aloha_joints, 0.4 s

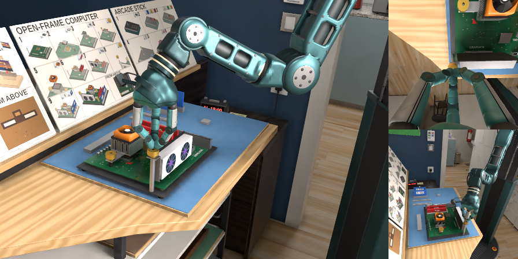R joints -12 13 103 12 -77 164, 493 108 149, 0 0 -100, -87 -49 0, 0, tips 0 -6 153, 6 3 153, -6 3 152. Torso joints 825. Base. Camera 479 946 563, -8 -91 -41, -100 5 7
[-0.204, 0.220, 1.794, 0.204, -1.345, 2.855, 0.00, 0.000, -0.006, 0.153, 0.006, 0.003, 0.153, -0.006, 0.003, 0.152, 0.825, 0.000, 0.000, 0.000]

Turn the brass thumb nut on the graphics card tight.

[-0.205, 0.223, 1.791, 0.203, -1.343, 2.856, 0.00, 0.000, -0.001, 0.151, 0.000, 0.000, 0.150, -0.001, 0.000, 0.149, 0.825, 0.000, 0.000, 0.000]
